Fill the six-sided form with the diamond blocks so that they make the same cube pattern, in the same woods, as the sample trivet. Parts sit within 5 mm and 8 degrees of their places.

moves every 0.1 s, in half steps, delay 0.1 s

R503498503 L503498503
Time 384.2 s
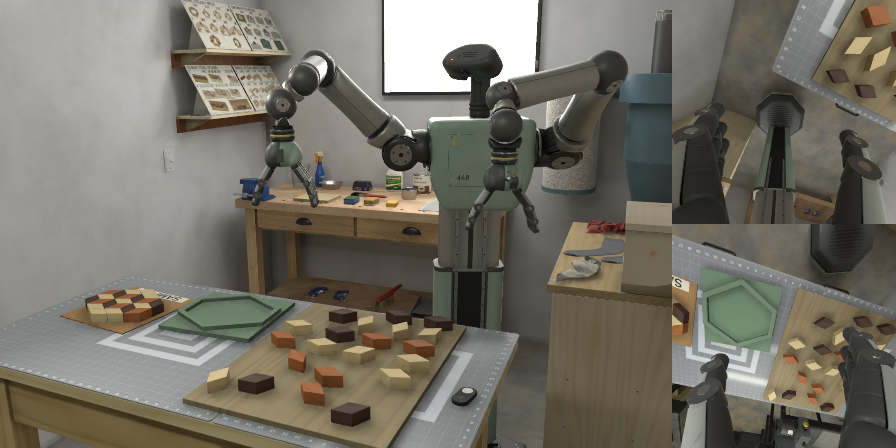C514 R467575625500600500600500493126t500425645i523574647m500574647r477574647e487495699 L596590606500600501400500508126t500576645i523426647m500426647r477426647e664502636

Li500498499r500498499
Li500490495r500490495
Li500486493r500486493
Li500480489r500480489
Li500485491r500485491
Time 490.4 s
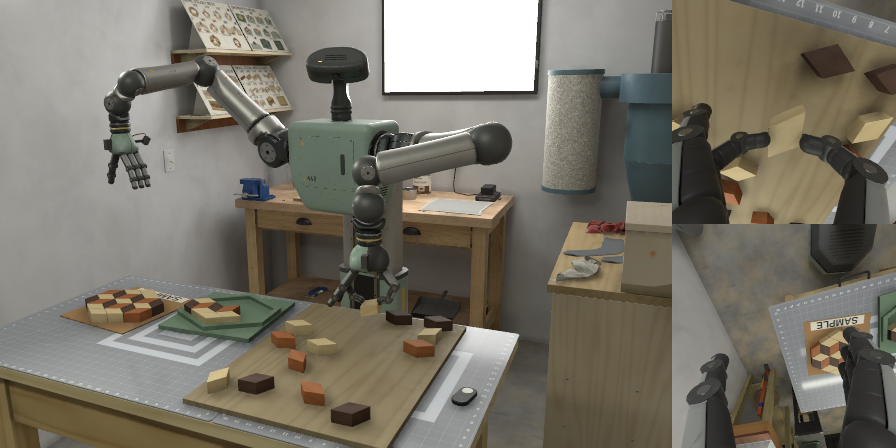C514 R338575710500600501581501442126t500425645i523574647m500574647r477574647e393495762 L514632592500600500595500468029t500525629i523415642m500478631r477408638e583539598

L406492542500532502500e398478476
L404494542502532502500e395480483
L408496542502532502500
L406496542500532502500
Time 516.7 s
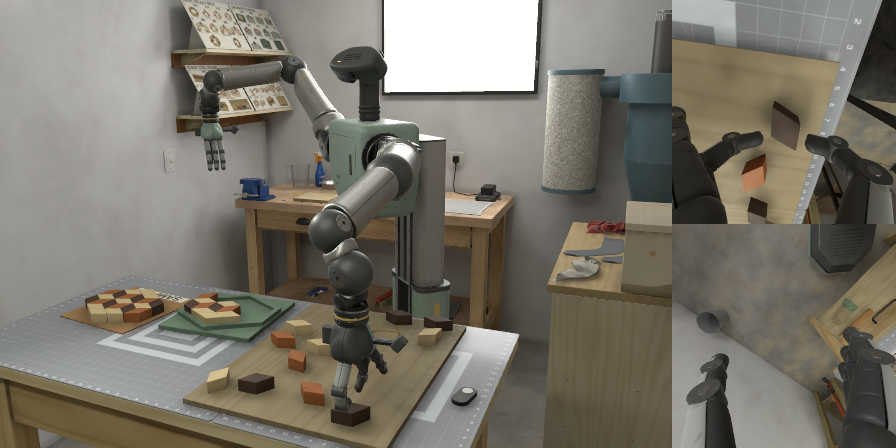C514 R387575800500600501533501406126t500425645i523574647m500574647r477574647e462495811 L504641495499600501461501408043t500531629i523397629m500471631r477397629e527553565

hold
hold
L503498503500498500500
hold
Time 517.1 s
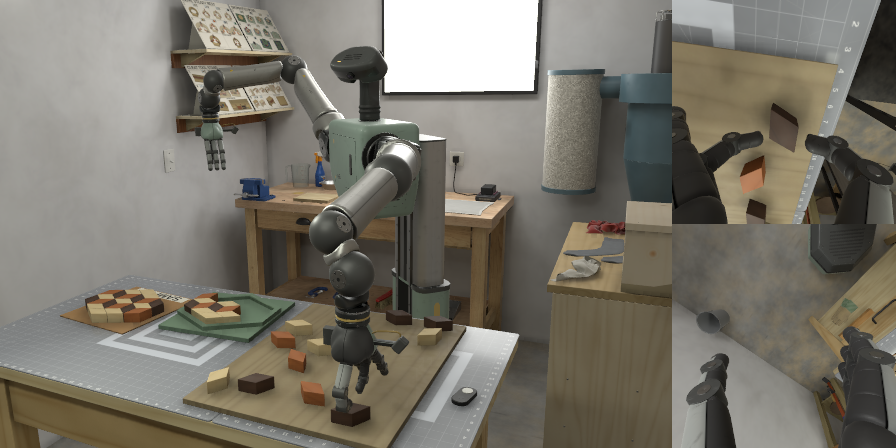C514 R387575800500600501533500406126t500425645i523574647m500574647r477574647e462495811 L504641494499600500462500408043t500531629i523397629m500471631r477397629e526553565

hold
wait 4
L501496504
L500496506
L499496507
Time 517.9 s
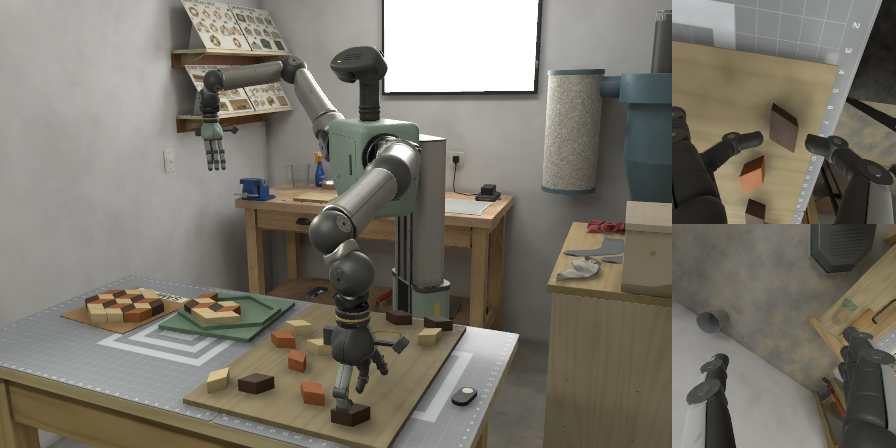C514 R387575800500600501533501406126t500425645i523574647m500574647r477574647e462495811 L504641494500600501462500407043t500531629i523397629m500471631r477397629e526553565

hold
hold
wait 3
L499502504499502499500
L494508506499504499500
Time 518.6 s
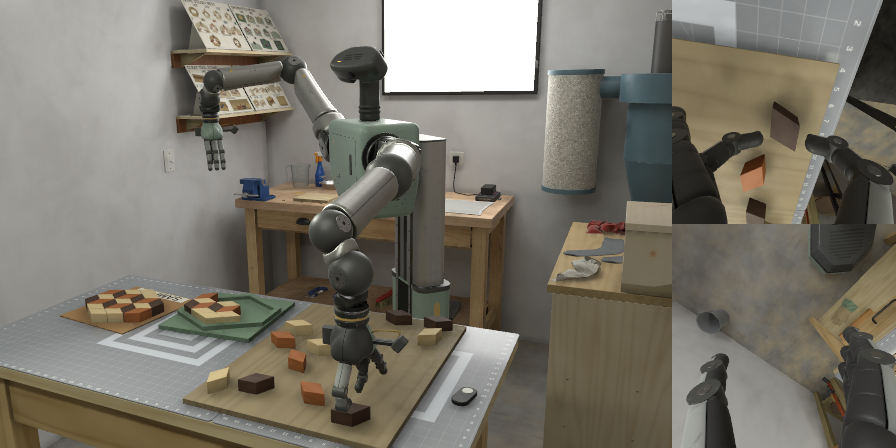C514 R387575800500600501533501406126t500425645i523574647m500574647r477574647e462495811 L504641495500600501462500407043t500531629i523397629m500471631r477397629e527553565

L494508506499504501500
L494508506499504501500
L499514504
L500520503t500497500m500502500
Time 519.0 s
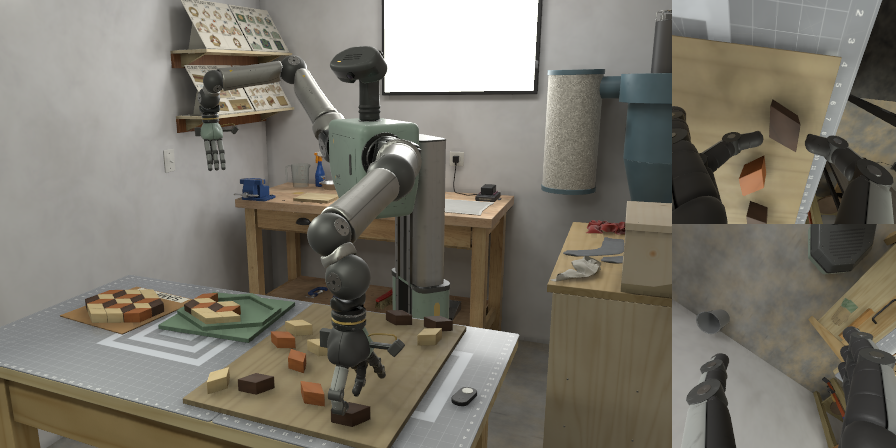C514 R387575800500600501533500406126t500425645i523574647m500574647r477574647e462495811 L503643495500600500460500409043t500531629i523397629m500471631r477397629e528553564

L500514503t500494500m500506500
L501506504t500494500
Lm500506500
Lt500497500m500506500
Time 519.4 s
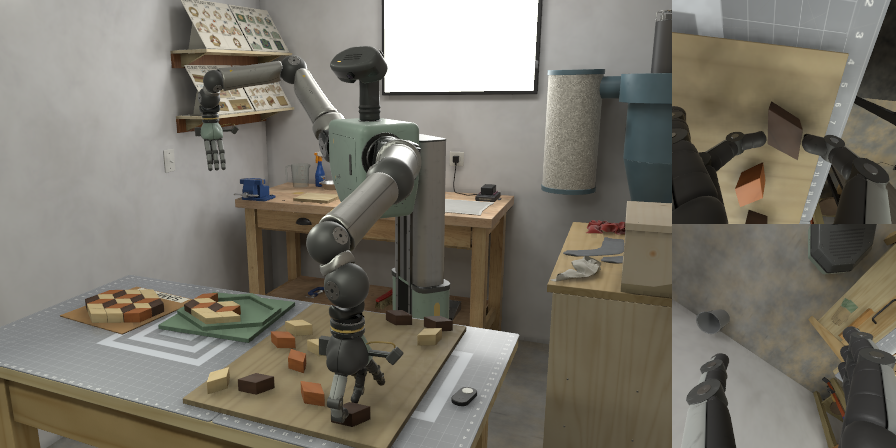C514 R387575800500600501533501406126t500425645i523574647m500574647r477574647e462495811 L502646496500600500459500409035t500527629i523397629m500475631r477397629e527555564

Lt500501499m500502499
Lt500499498i500504503m500505497r500504504
L501498501i500506505r500506505
Lt500497499i500506505m500505498r500506505
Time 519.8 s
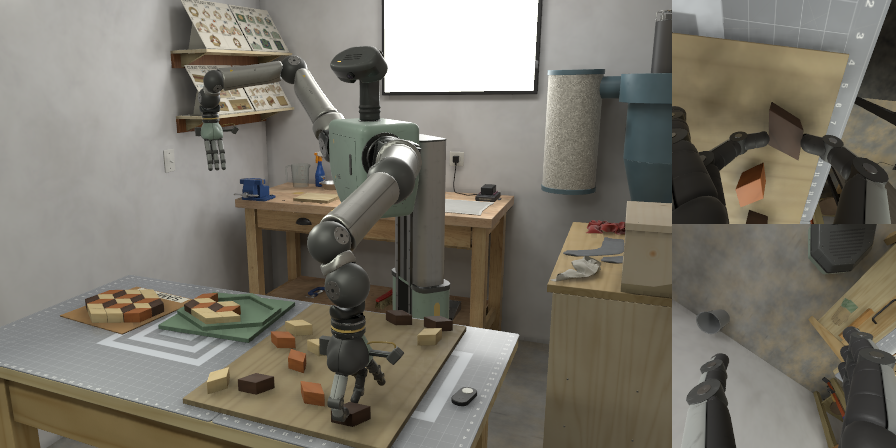C514 R387575800500600501533500406126t500425645i523574647m500574647r477574647e462495811 L502646496500600500459499409032t500527629i523398630m500478631r477398629e528555564

Li500506505r500506505
Li500506505r500506505
Li500507505r500506505
L501494504i500507504r500502502
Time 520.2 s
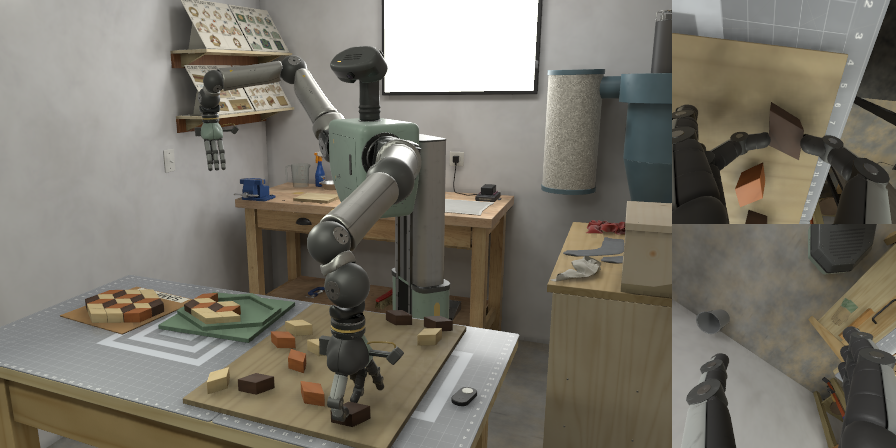C514 R387575800500600501533500406126t500425645i523574647m500574647r477574647e462495811 L502646495500600499459499409030t500526628i523406636m500478630r477405636e527555564

L501488504
L501474501t500497499i500504502m500504499
L501462504i500503502
L497454511500496500500
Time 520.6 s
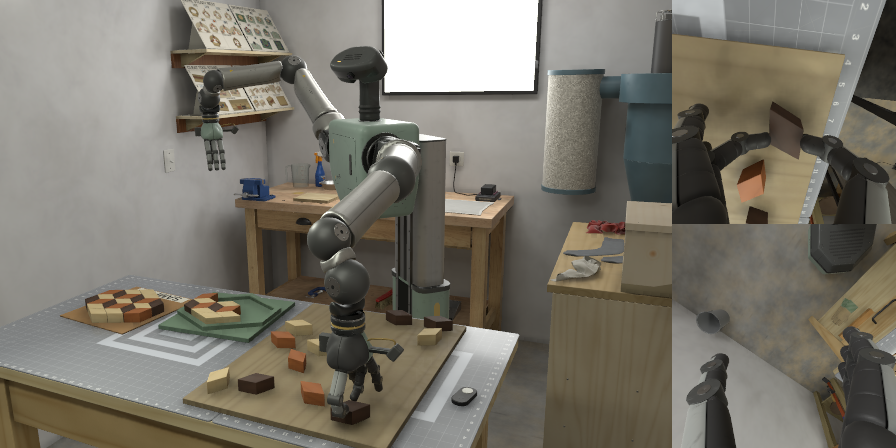C514 R387575800500600501533501406126t500425645i523574647m500574647r477574647e462495811 L503644495500600500459499409030t500526629i523413640m500479630r477409638e528553564

L493454518501492499500
L481464534501484499500
L468476553500476500500
L455484571500472500500
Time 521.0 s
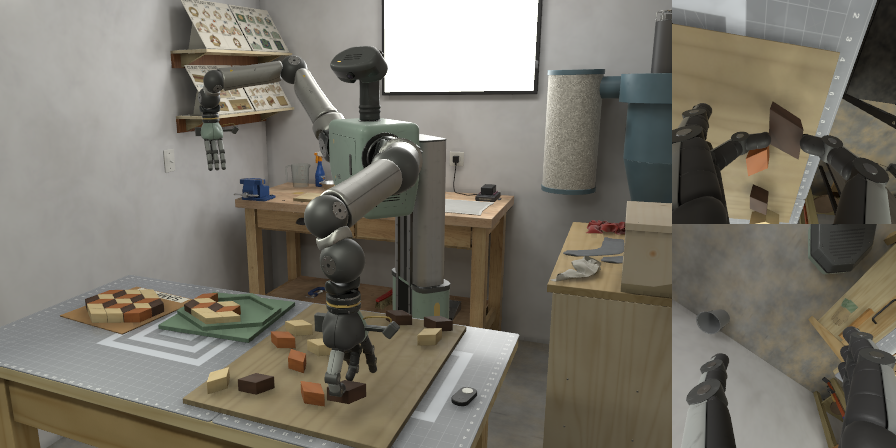C514 R387575800500600501533501406126t500425645i523574647m500574647r477574647e462495811 L500635499500600500465500406030t500526629i523415642m500479630r477409639e531549564

L446486584500472500500
L441490591500472500500
L440492592500472500500
L441492591500472500500
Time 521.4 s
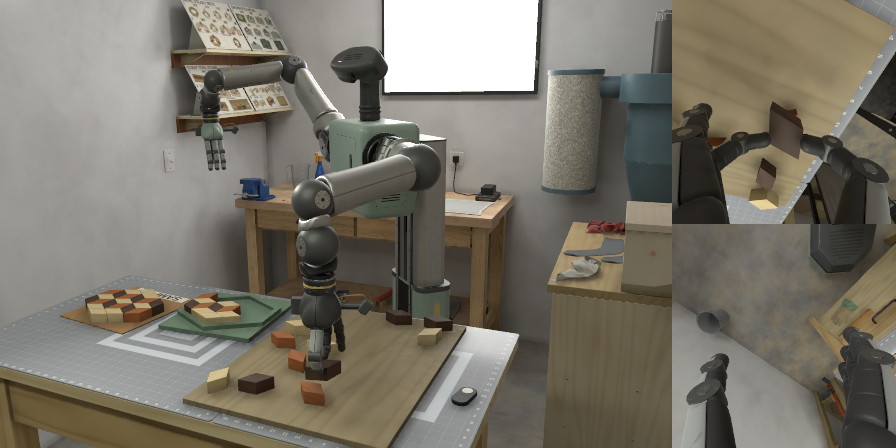C514 R387575800500600501533501406126t500425645i523574647m500574647r477574647e462495811 L488633515500600499486499401030t500526629i523415642m500479630r477409639e542548564

L443494590501472501500
L444494591501472501500
L443494592501472501500e470482502
L443494592501472501500e465484502
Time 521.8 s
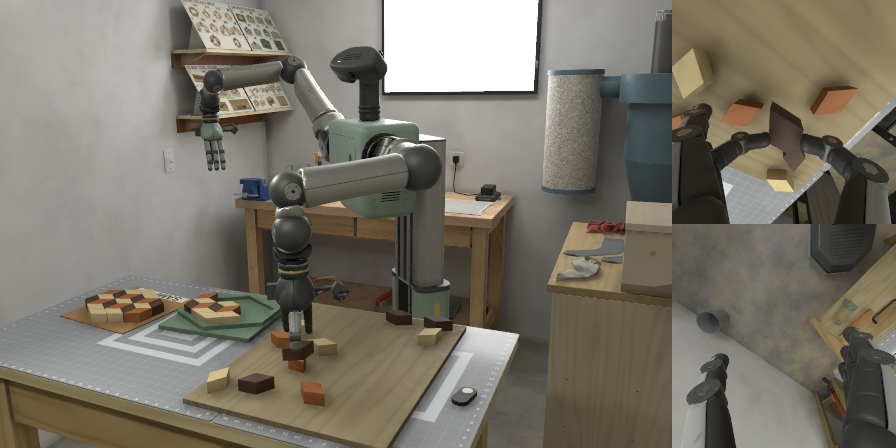C514 R387575800500600501533501406126t500425645i523574647m500574647r477574647e462495811 L476632535500600499507499400030t500526629i523415642m500479630r477409639e541548564

L443496592501472501500e458486503
L446498592501472501500e453482505
L446496592501472501500e448476508
L447496594501472501500e444480509
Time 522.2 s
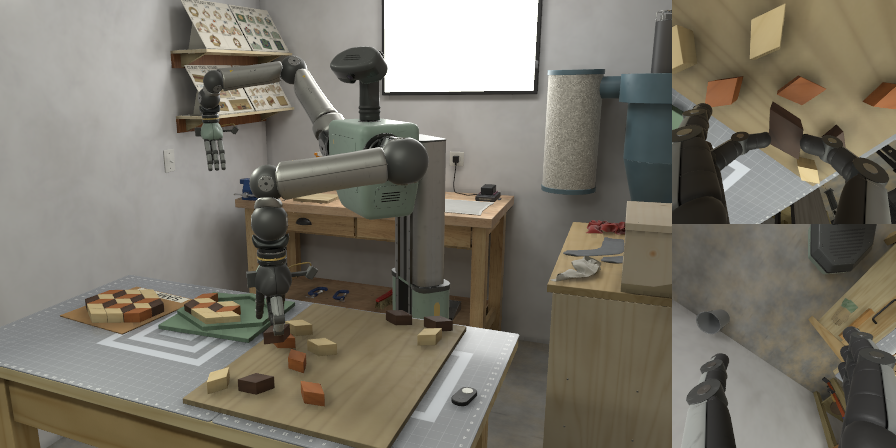C514 R387575800500600501533500406126t500425645i523574647m500574647r477574647e462495811 L463631555500600499527499404030t500526629i523415642m500479630r477409639e533544565

L448498592500472500500e442486510
L447500594501472501500e434480516
L448500592501472501500e431472522
L448498592501472501500
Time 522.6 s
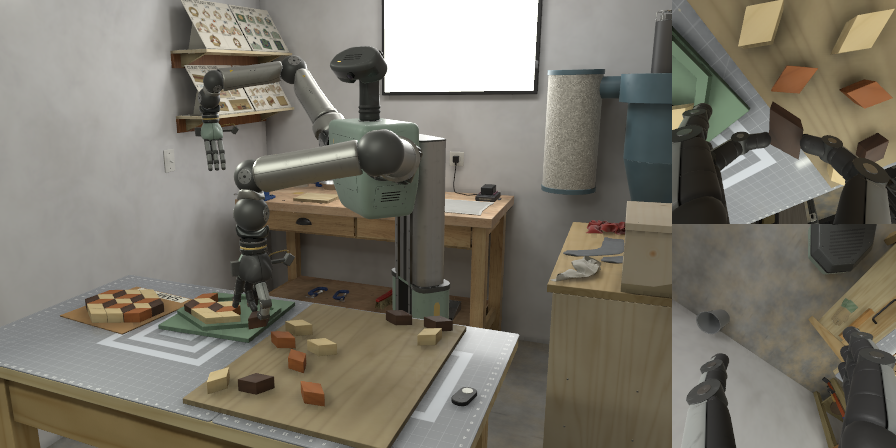C514 R387575800500600501533500406126t500425645i523574647m500574647r477574647e462495811 L451631575501600499547499412030t500526629i523415642m500479630r477409639e521540567

L450500594501472501500
L450502597501472501500
L449502595501472501500e421492537
L449502595501472501500e420478547
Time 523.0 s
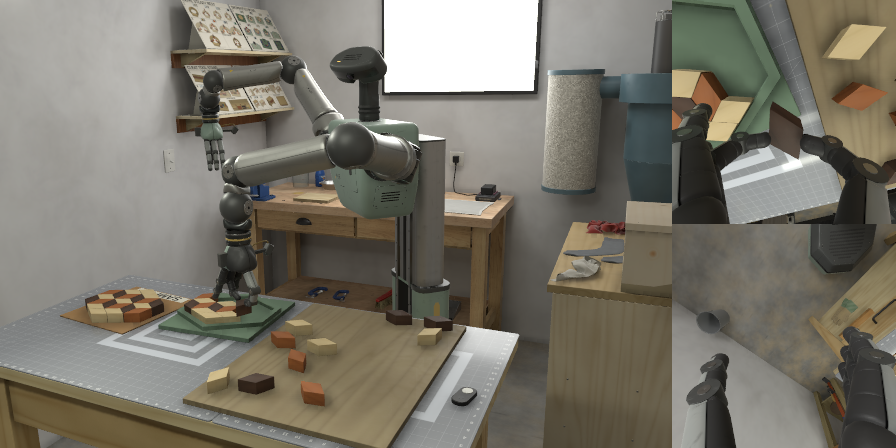C514 R387575800500600501533500406126t500425645i523574647m500574647r477574647e462495811 L440632596500600500564499423030t500526629i523415642m500479630r477409639e506537573

L451502595500472500500e423480550
L453504594500474500500e424496552
L454506595501472501500e426510553
L457506589501472501500e433510554
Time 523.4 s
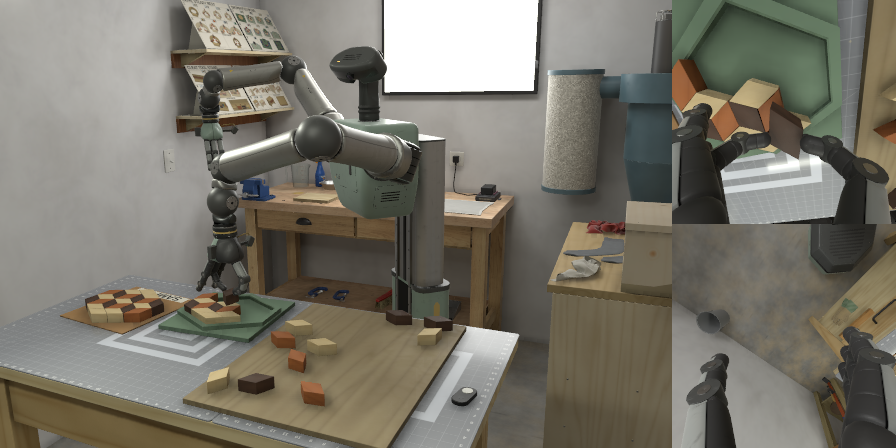C514 R387575800500600501533500406126t500425645i523574647m500574647r477574647e462495811 L429633616501600500579499438030t500526629i523415642m500479630r477409639e489534583

L461508582501474501500
L468510570501474501500
L476510550500476503500
L486508531500484503500
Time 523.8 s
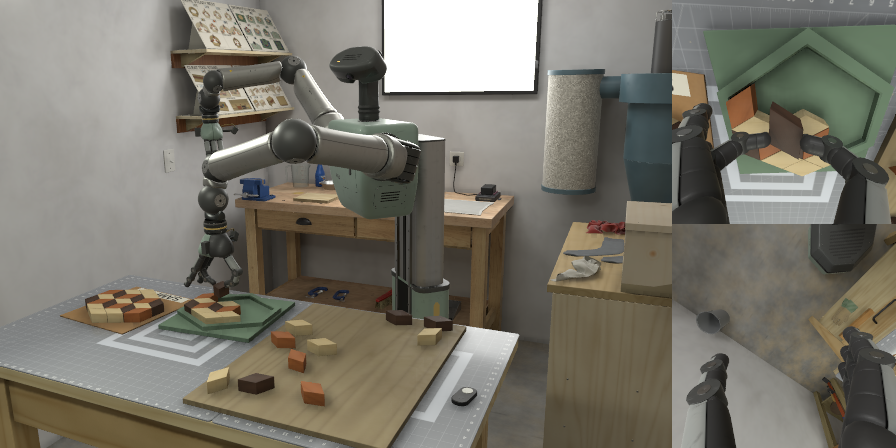C514 R386575800500600500533500406126t500425645i523574647m500574647r477574647e462495811 L420635634501600500590499456030t500526629i523415642m500479630r477409639e476537594

L494506517500492500500
L500502506500496500500
L501500501
L501498499501500501500
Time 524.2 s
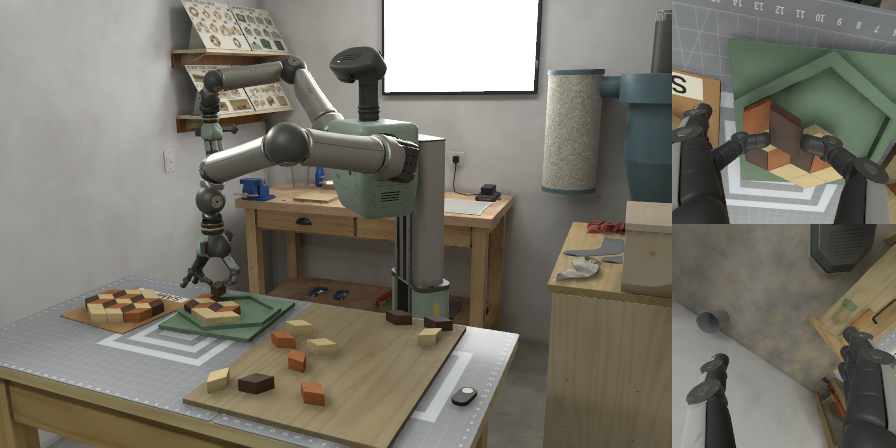C514 R387575800500600500533500406126t500425645i523574647m500574647r477574647e462495811 L417636639501600500593499463030t500526629i523415642m500479630r477409639e472538598

hold
L504498499
hold
hold
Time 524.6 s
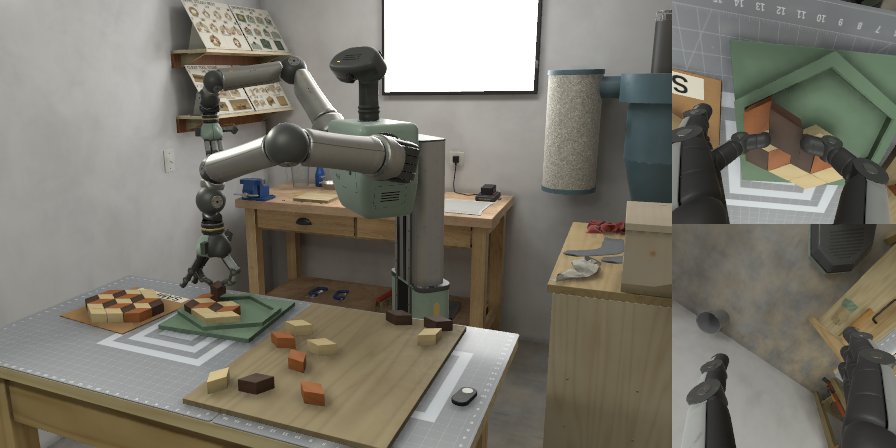C514 R387575800500600500533500406126t500425645i523574647m500574647r477574647e462495811 L417636639500600500593500464030t500526629i523415642m500479630r477409639e472539598

hold
hold
L503500497
L503500494
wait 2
L504498499
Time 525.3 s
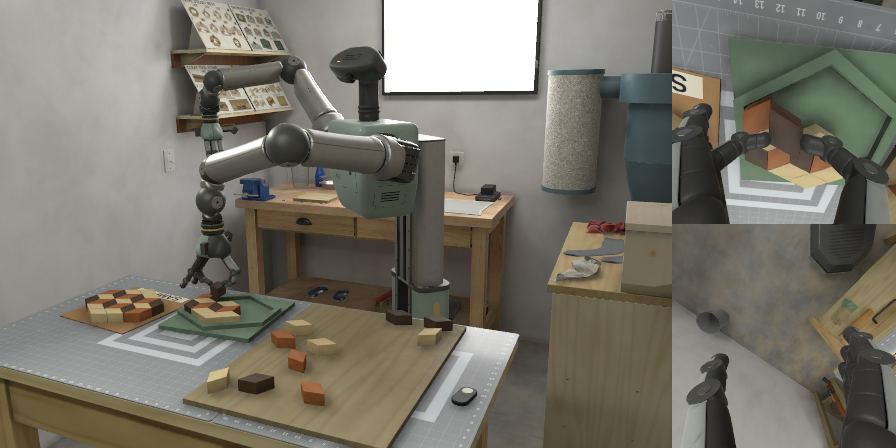C514 R387575800500600500533500406126t500425645i523574647m500574647r477574647e462495811 L417637639500600500593500464030t500526629i523415642m500479630r477409639e473539597

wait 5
L501504499
L500510500503500500500
L501514501
L503514500
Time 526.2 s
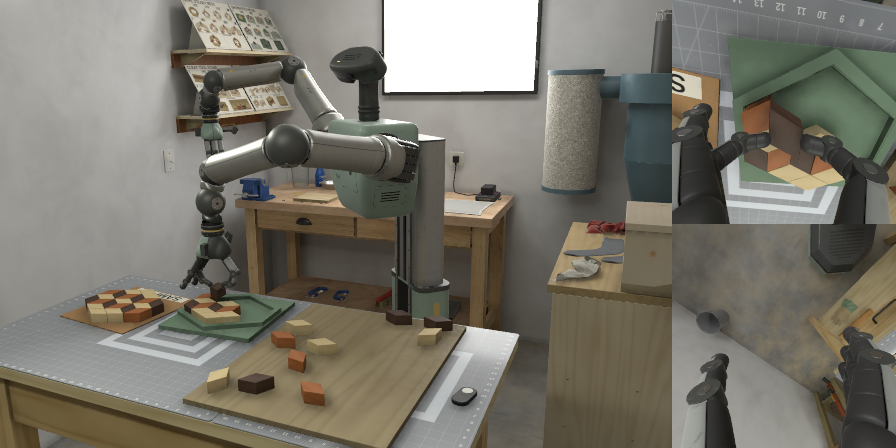C514 R387575800500600500533500406126t500425645i523574647m500574647r477574647e462495811 L417638639500600501593500463030t500526629i523415642m500479630r477409639e473540597

L503514497
L500514497
L500516497
L500516497
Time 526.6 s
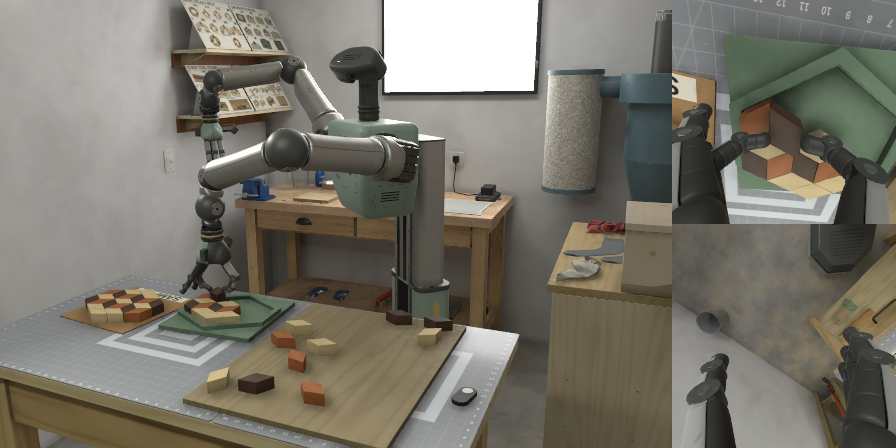C514 R387575800500600500533500406126t500425645i523574647m500574647r477574647e462495811 L416641639500600501593500463030t500526629i523415642m500479630r477409639e472542597

L501510499
L501506499
L503504497
L504502499
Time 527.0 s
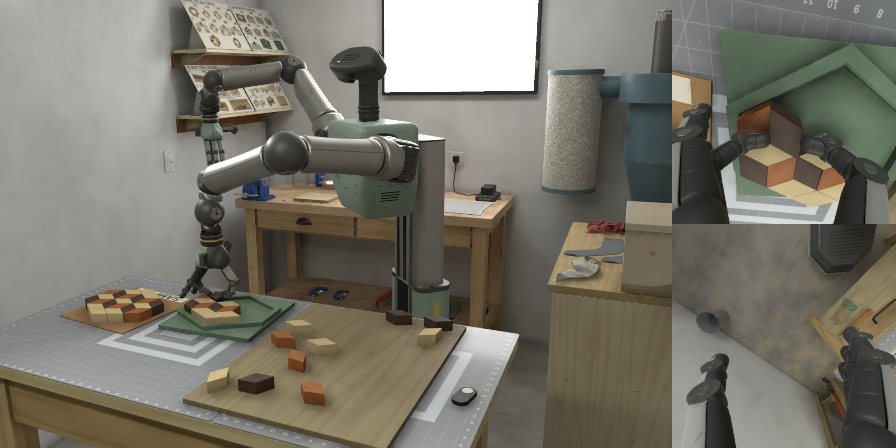C514 R387575800500600500533500406126t500425645i523574647m500574647r477574647e462495811 L416644639500600501593500464030t500526629i523415642m500479630r477409639e471543598

hold
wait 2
L501500499t500498499m500502499r500499500
L500498497t500501500m500501500
Lm500499500
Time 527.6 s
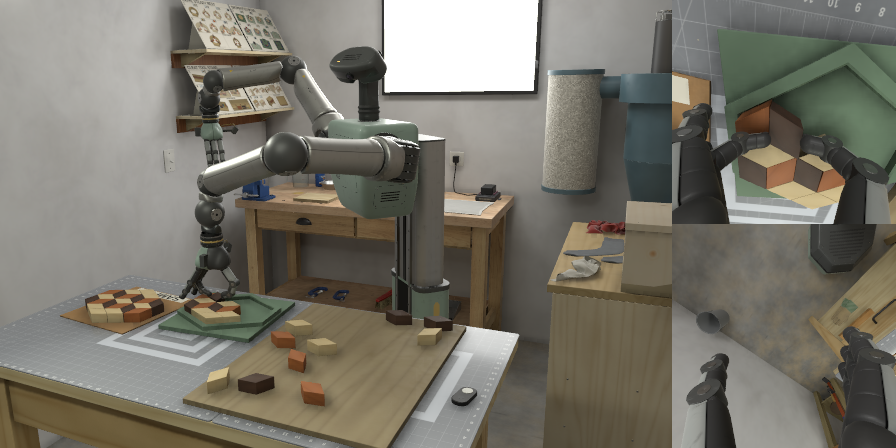C514 R387575800500600500533500406126t500425645i523574647m500574647r477574647e462495811 L416644638500600501593500464030t500526629i523415642m500479630r477409638e471544597

L503494497r500500501
L506486497t500502500i500496498m500496500r500498499
L508478494t500505500i500489493m500493500r500494495e506482497
L517472480500498500500i500487491m500493500
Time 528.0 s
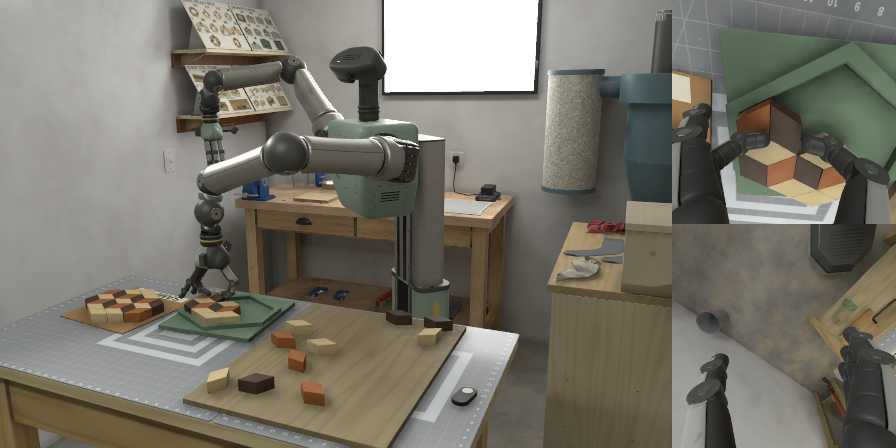C514 R387575800500600500533500406126t500425645i523574647m500574647r477574647e462495811 L416643638500600501593500464032t500527629i523414641m500478630r477408638e472543597

L528468463500494500500i500489492r500496497
L542472440500492500500i500492494
L553478423500492500500i500495496r500496497
L560486410500492500500r500496496
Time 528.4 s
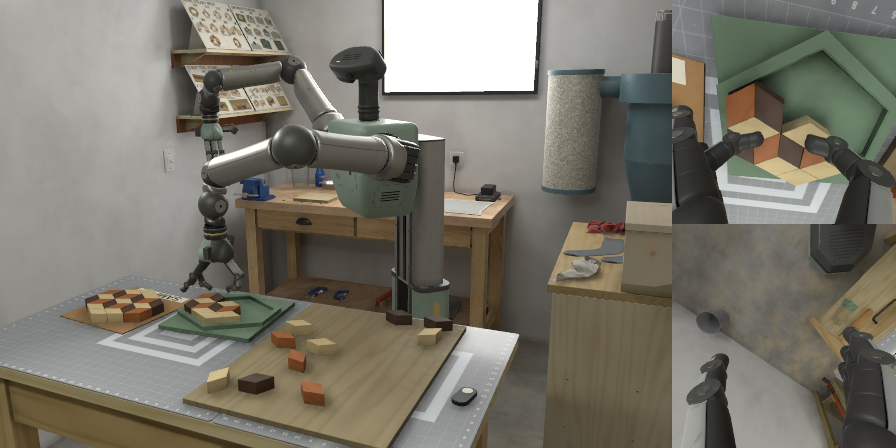C514 R387575801500600500533500406126t500425645i523574647m500574647r477574647e462495811 L421637631500600501594500467042t500531628i523400632m500471631r477405636e478539591

L563488408500492500500i500499499r500496496e573492446
L564490406500494500500e577492450
L563494410499494499500r500497497
L563496410499492499500i500498498
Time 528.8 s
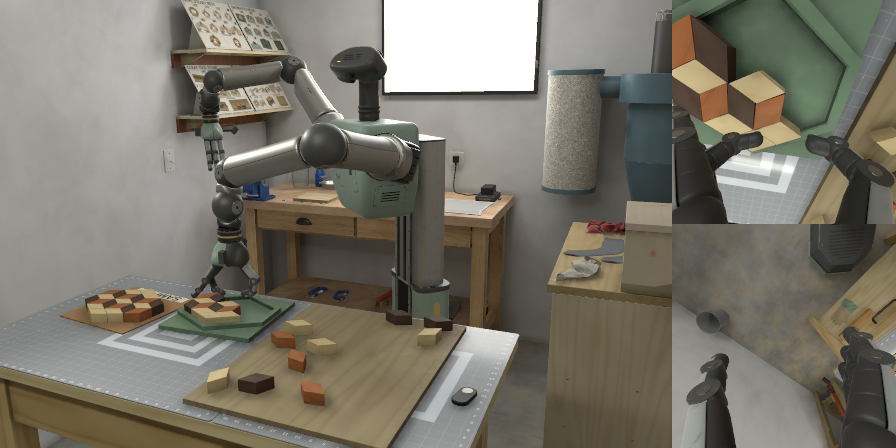C514 R387575800500600500533500406126t500425645i523574647m500574647r477574647e462495811 L434635611499600501596501472043t500532629i523399630m500471631r477404635e496537578

L563496408500492500500i500498498
L563500408500492500500r500495496
L563502408499492499500e571508477
L563502408499492499500r500496497e569508481
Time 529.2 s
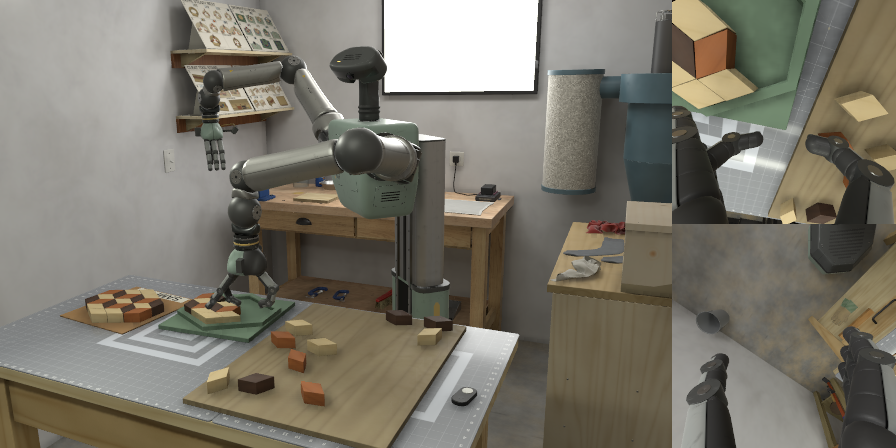C514 R387575800500600500533500406126t500425645i523574647m500574647r477574647e462495811 L447634591499600501597501478043t500532629i523399631m500471631r477405635e514540569

L561502409499492499500r500496496e569512484
L566506407499492499500i500497497r500496497
L563506410500494500500
L560510413500494500500
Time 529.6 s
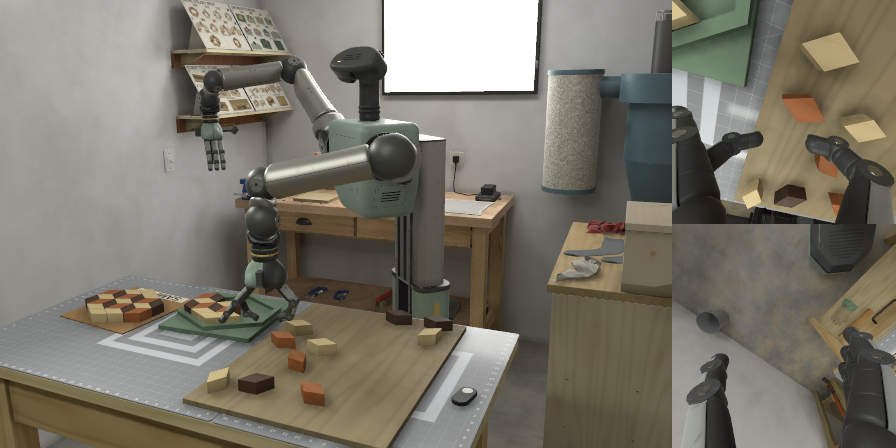C514 R387575800500600500533500406126t500425645i523574647m500574647r477574647e462495811 L460635571500600501599500483043t500532629i523399631m500471631r477400631e530543565

L556514420497492500500
L546514436497492500500
L535514450499494499500
L521512470499496499500
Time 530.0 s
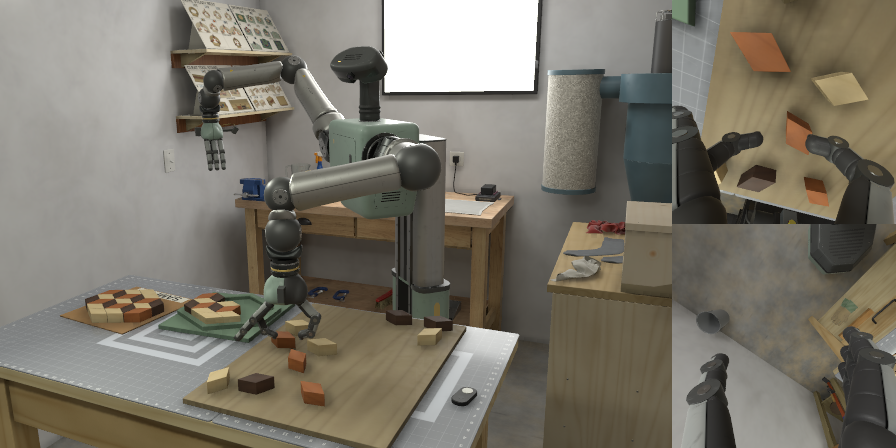C514 R387575800500600500533500406126t500425645i523574647m500574647r477574647e462495811 L472638554499600501599501489043t500532629i523399631m500471631r477398629e542548564

L513508484
L507504493
L503500500
hold
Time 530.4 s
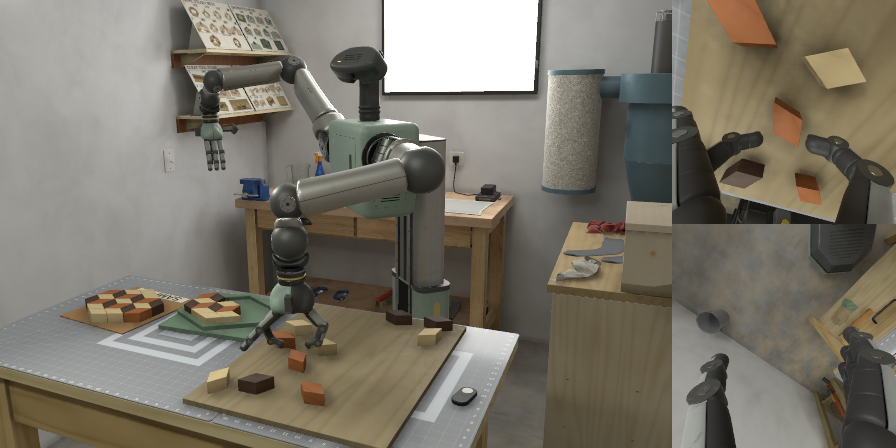C514 R387575800500600500533500406126t500425645i523574647m500574647r477574647e462495811 L475641549500600500600500490043t500532629i523399631m500471631r477398629e543550564

hold
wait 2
L500498503
hold
L501496504
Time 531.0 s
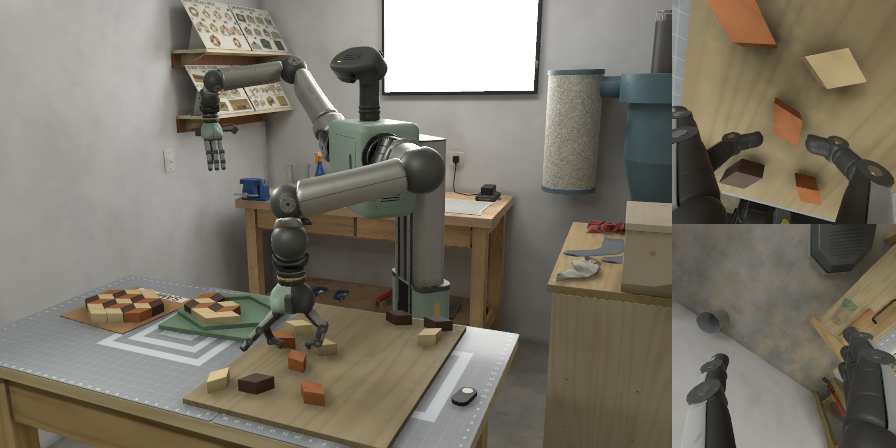C514 R387575800500600501533500406126t500425645i523574647m500574647r477574647e462495811 L474641549500600500600500490043t500532629i523399631m500471631r477398629e543550564

hold
L501498501
hold
hold
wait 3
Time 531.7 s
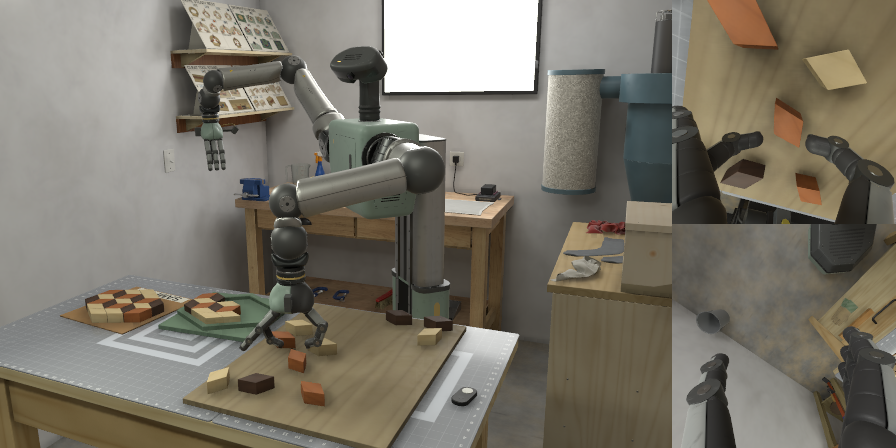C514 R387575800500600501533500406126t500425645i523574647m500574647r477574647e462495811 L474640549500600500600500490043t500532629i523399631m500471631r477398629e543549564

L506510500500498500500
L510522498
L508526500500498500500
L504520501t500497500i500498498m500502500
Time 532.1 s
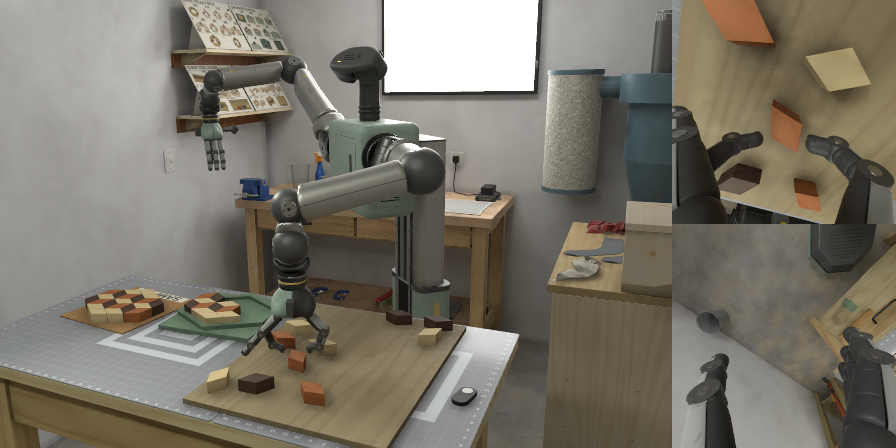C514 R387575800500600500533500406126t500425645i523574647m500574647r477574647e462495811 L475644549500600500600500491043t500532629i523399631m500471631r477398629e543550564

L501512501t500494500m500505500
L501504501t500494500e494494500
Lm500505500e494494500
L501498501t500497500m500505500
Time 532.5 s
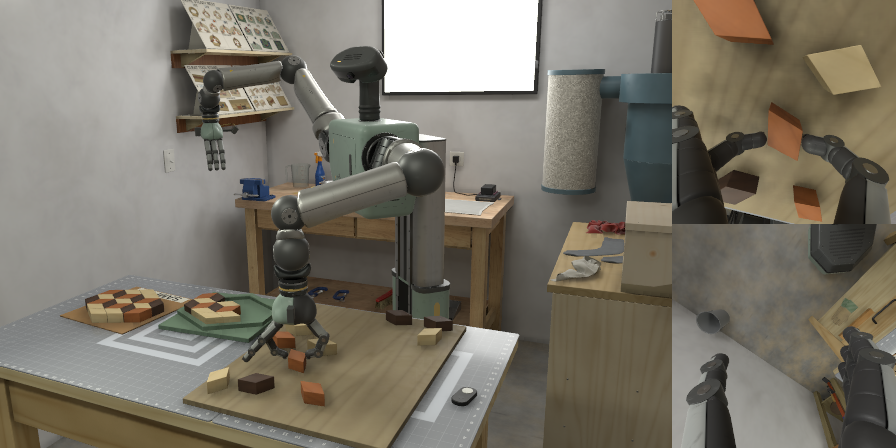C514 R387575800500600501533500406126t500425645i523574647m500574647r477574647e462495811 L475646549500600500600500492035t500527629i523400632m500475631r477398629e543551564

Lt500497500m500505500
Lt500502500m500501500
Lt500500499i500499499m500504498r500503503
Lt500499499i500503502r500506505
Lt500497499i500504504m500505498
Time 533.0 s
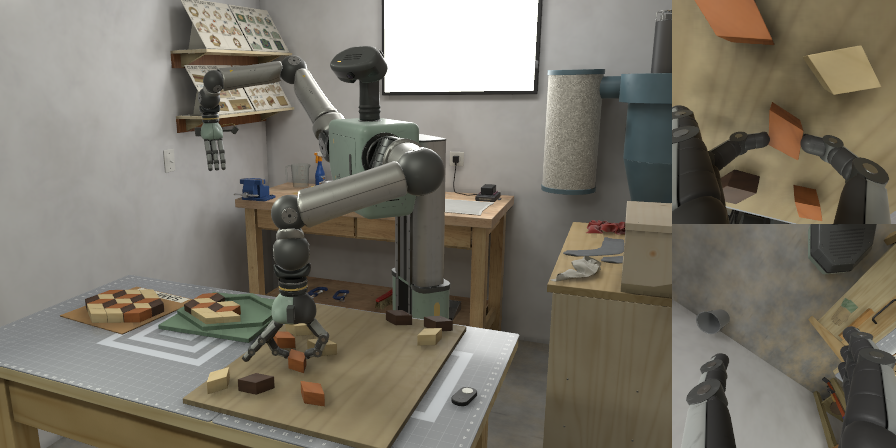C514 R387575800500600500533500406126t500425645i523574647m500574647r477574647e462495811 L475646549500600500600500492031t500527629i523401632m500478630r477399630e543550564

Li500504503r500506505
Lt500497499r500506505
L501496501i500503502r500506505
L501490501t500497499i500504503r500503502
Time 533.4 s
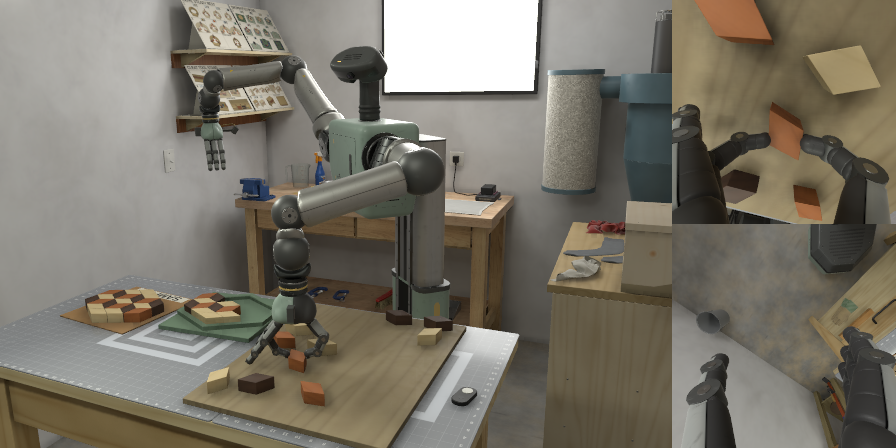C514 R387575800500600500533500406126t500425645i523574647m500574647r477574647e462495811 L475646549500600500600500492030t500526629i523406636m500479630r477406636e543550564

L501474501i500505503m500504499
L503460503
L497452509499504501500r500502501
L493452518500512500500t500496499i500503502m500505499r500503502
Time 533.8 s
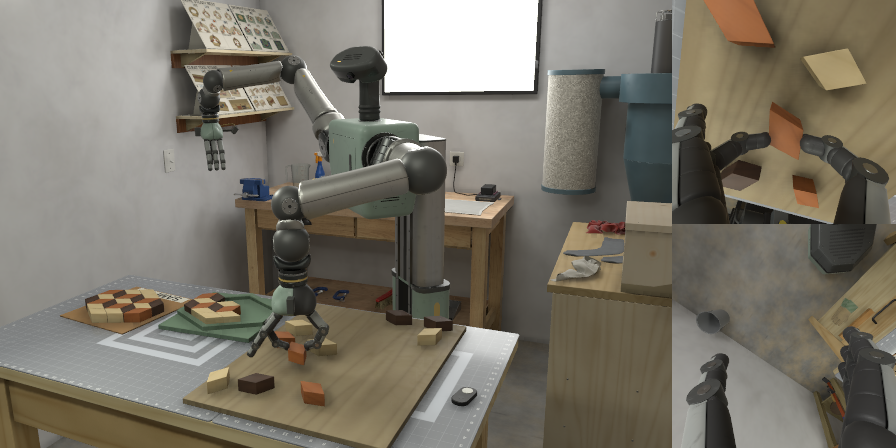C514 R387575800500600501533500406126t500425645i523574647m500574647r477574647e462495811 L475640549500600500600500491030t500526629i523411640m500479630r477408638e544550564

L482462536500524500500
L471476555500532500500i500503502r500503502
L458482574500536500500e455472503
L450486591500538500500
